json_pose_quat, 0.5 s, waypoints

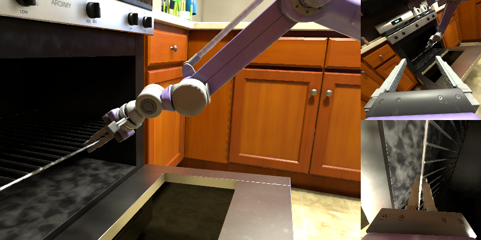R 584 -704 495, 56 -57 -61, 43 -43 79, 7. L 429 47 757, 22 -97 -7, -91 -18 -37, 80. Camera 704 100 766, -43 -87 -24, -90 44 3
{"right": {"position": [0.584, -0.704, 0.495], "rotation": [0.410, 0.829, 0.341, 0.168], "gripper": 0.007}, "left": {"position": [0.429, 0.047, 0.757], "rotation": [0.316, 0.475, -0.556, 0.604], "gripper": 0.080}}

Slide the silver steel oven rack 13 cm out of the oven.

{"right": {"position": [0.527, -0.646, 0.496], "rotation": [0.407, 0.831, 0.340, 0.167], "gripper": 0.001}, "left": {"position": [0.428, 0.047, 0.758]}}
